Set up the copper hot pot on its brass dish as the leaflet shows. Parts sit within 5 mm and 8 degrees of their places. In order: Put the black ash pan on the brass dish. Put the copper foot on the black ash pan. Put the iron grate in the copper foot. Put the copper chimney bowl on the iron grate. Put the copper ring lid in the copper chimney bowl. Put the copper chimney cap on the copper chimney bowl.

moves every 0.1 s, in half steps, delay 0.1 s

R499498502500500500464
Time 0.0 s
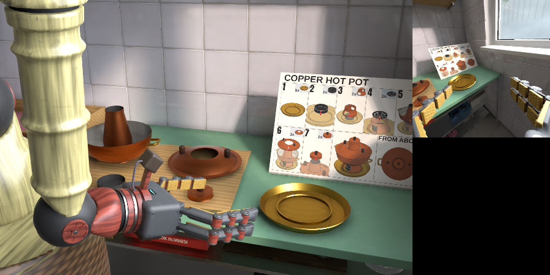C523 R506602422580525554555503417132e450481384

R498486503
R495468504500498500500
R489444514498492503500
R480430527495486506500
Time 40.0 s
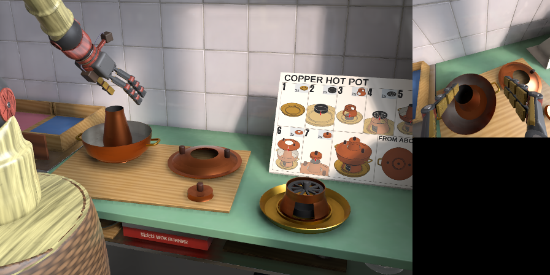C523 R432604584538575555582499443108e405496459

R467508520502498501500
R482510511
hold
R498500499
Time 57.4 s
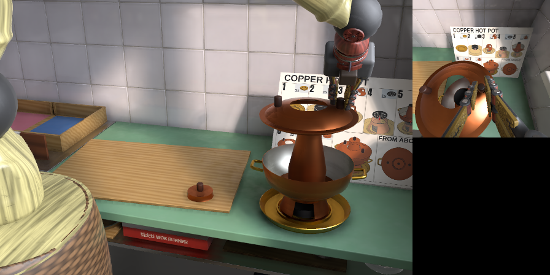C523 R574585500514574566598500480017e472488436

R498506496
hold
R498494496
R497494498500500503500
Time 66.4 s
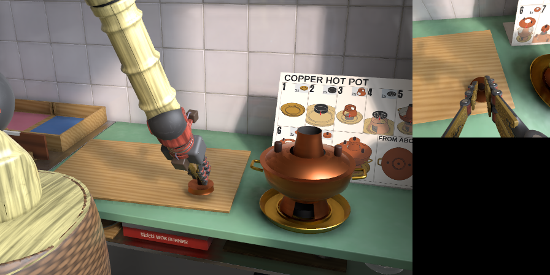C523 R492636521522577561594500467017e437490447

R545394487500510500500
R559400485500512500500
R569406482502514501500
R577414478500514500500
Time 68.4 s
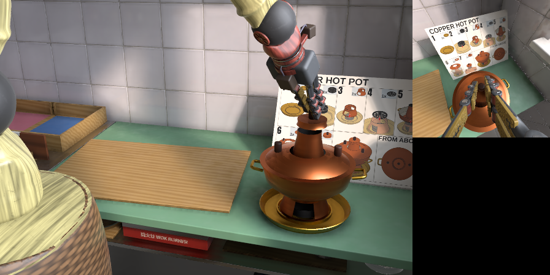C523 R557589503541576550578500437017e457465442

hold
hold
hold
hold
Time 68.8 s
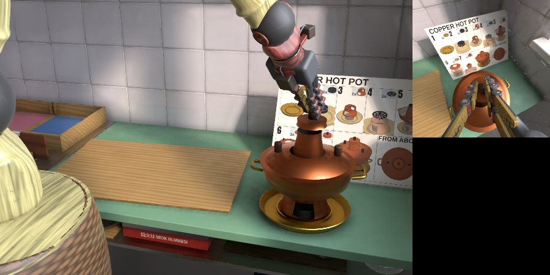C523 R557589503541576550578500438017e458465442

R494494498
hold
hold
hold
R496506499
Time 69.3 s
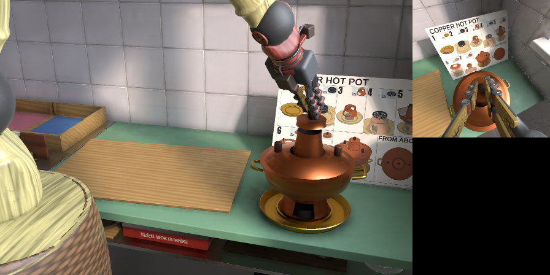C523 R556589503541576550578500438017e457465442

R494516498502500501500
R494520498
R497516498
R497512498
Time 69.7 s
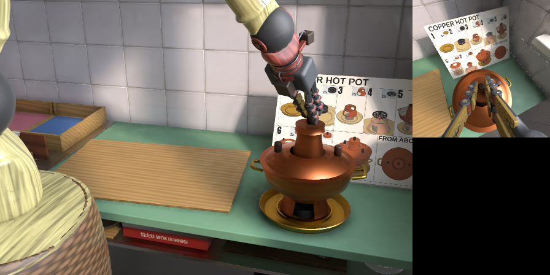C523 R556593503540576551578501438017e459467442

R497510498
R497508498
R497506498
hold
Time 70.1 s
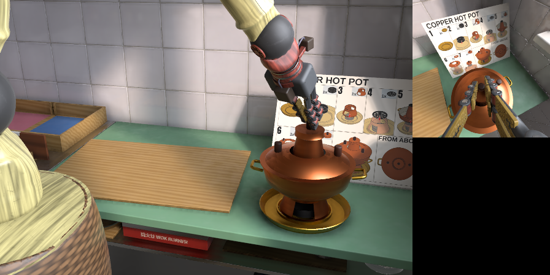C523 R556595503540576551578500438017e460469442

hold
R496498499500500500515
hold
R497498498
hold
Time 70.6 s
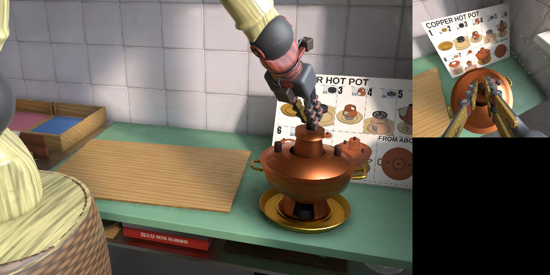C523 R556596503540576551578500438020e460469443

hold
hold
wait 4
R495478496
R493458492500500500540
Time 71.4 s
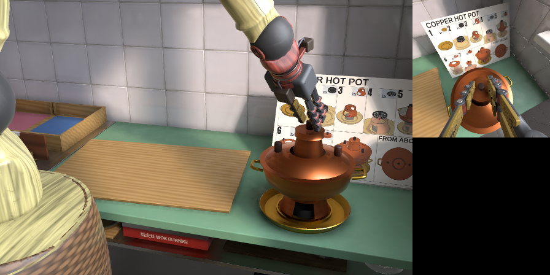C523 R556596503540576551578500438032e459468442

R486442485500500500540
R476442472500500500540
R462440454500500500540
R448440436500500500540
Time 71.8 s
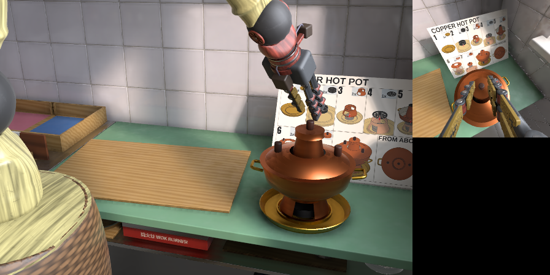C523 R553585499540576551578500437032e451461438

R440448427500500500540
R441454428500500500540
R451468443499500502540
R464476458499500502540
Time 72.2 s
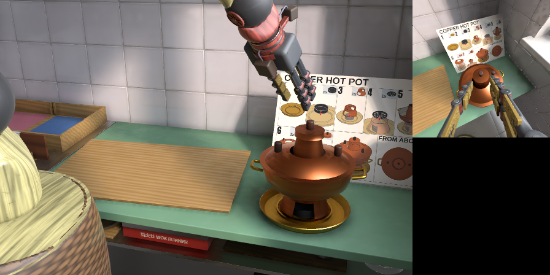C523 R542575485541576551578500437051e437454430

R474486471499498502535
R483488480
R490492487
hold
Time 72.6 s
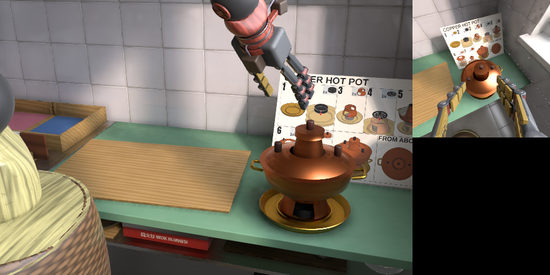C523 R538573480540576551578500438086e433452428

hold
hold
hold
hold
